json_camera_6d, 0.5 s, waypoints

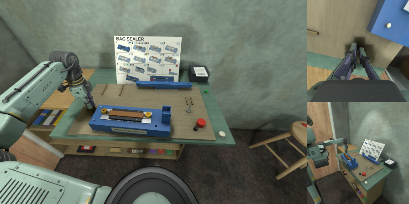R -333 15 623, -1 69 73, 23 71 -67, 6. Base. Camera 519, 0 -69 -73
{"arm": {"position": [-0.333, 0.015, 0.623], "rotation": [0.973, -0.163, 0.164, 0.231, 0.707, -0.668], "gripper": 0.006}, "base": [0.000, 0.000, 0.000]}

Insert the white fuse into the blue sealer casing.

{"arm": {"position": [-0.331, 0.004, 0.610], "rotation": [0.972, -0.167, 0.167, 0.236, 0.706, -0.668], "gripper": 0.003}, "base": [0.000, 0.000, 0.000]}
